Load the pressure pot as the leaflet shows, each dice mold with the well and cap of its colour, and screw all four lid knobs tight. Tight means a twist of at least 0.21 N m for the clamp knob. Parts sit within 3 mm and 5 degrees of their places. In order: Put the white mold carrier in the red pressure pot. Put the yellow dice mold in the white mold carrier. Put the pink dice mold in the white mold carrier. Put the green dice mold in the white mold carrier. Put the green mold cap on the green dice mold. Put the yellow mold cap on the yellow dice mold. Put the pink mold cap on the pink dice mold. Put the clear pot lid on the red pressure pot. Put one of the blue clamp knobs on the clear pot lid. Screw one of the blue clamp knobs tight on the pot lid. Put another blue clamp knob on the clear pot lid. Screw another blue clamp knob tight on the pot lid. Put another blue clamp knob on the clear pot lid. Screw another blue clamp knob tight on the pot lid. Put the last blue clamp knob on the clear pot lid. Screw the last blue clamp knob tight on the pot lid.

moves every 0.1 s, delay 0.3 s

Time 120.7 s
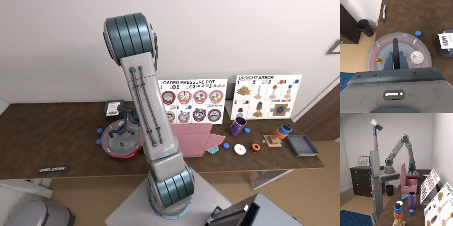C550 R437663353430571488484501599016e481537331 E453550

R501502498500500500528
R501501498
hold
hold
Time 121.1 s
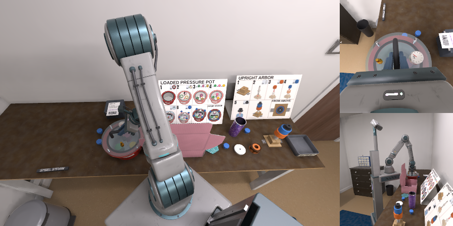C550 R437664353430571489484500599016e481538332 E453550

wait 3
R504494500
R508487501500501499500
R513477504500503497500
R519471507500508494503
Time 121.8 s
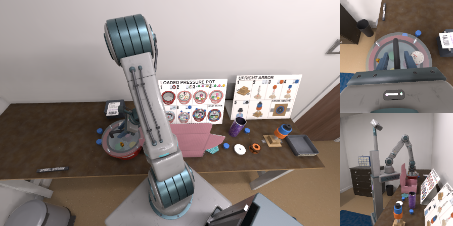C550 R437664353430571489484500599044e481538332 E453550

R533468516500520488500
R548470525500532482503
R558474530501540481500
R564480532503544483500
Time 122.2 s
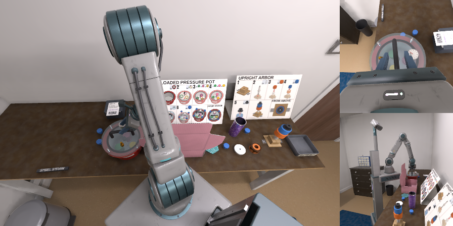C550 R442655355433574492490501599045e486531322 E453550

R568485531504546486500
R570490528504546490503
R571495524503545494500
R573501520502544497500
